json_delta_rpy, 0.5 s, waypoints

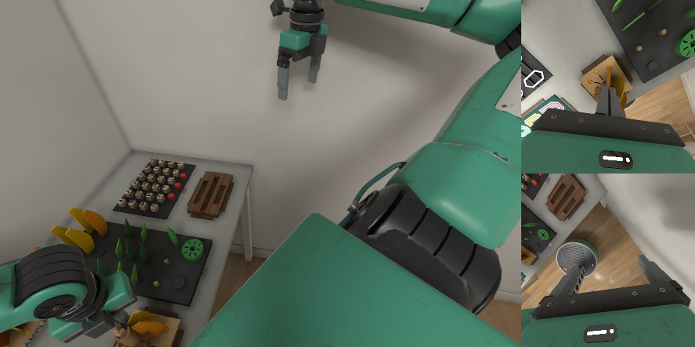R 410 -527 402, 0 0 -100, 0 -100 0, 110. L 394 36 122, 0 0 -100, -23 -97 0, 2. Base. Camera 109 -62 655, 47 -52 -71, -74 -67 0

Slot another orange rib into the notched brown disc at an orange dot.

{"right": {"position": {"x": 0.0, "y": 0.0, "z": 0.1}, "rotation": {"roll": -0.1, "pitch": -0.1, "yaw": 0.0}}, "left": {"position": {"x": -0.3, "y": 0.5, "z": -1.7}, "rotation": {"roll": 0.1, "pitch": 0.1, "yaw": 0.0}, "grip": 0.16}}
